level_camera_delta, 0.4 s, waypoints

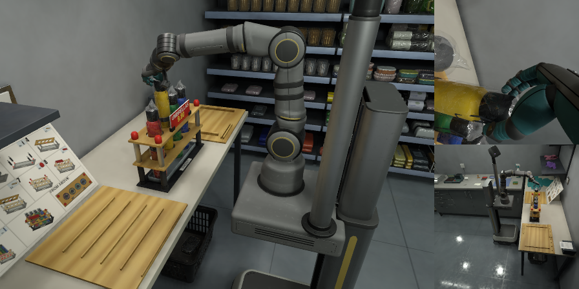R -203 319 955, 19 75 63, -95 -3 32, 49, tips 13 8 104, 18 69 105, 4 70 105. Base. Camera 1524, -1 51 86, 100 2 0

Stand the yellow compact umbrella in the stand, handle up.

R499552499500500501486t500518498i499490499m501494499 B500500500
